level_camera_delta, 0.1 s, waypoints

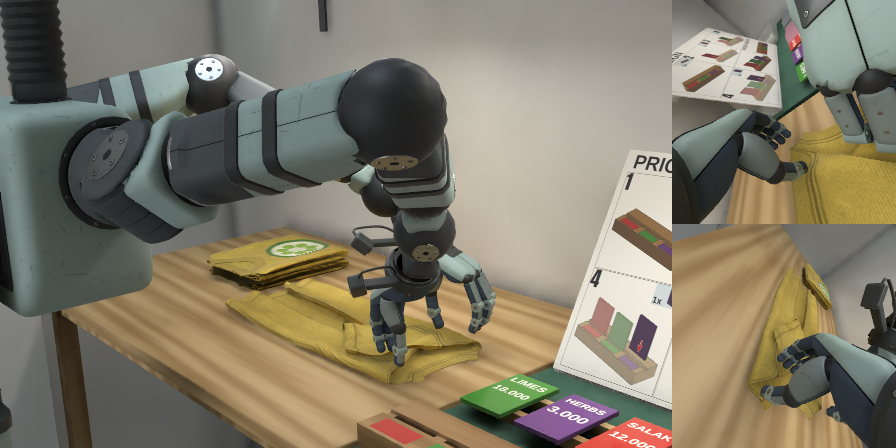R 48 426 1083, 1 100 0, -29 0 96, 38, tips 12 14 105, 17 64 105, 3 65 105, -11 65 102. L 140 420 1158, 4 100 -3, -85 5 52, 38, tips 13 -14 104, 18 -65 105, 4 -65 106, -10 -65 102. Base. Camera 465, -1 23 97, 100 5 0

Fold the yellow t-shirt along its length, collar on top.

R500504500500500500499t500500500i500500500m500500500r500500500 L502506496500500500499t500500500i500500500m500500500r500500500 B500500501
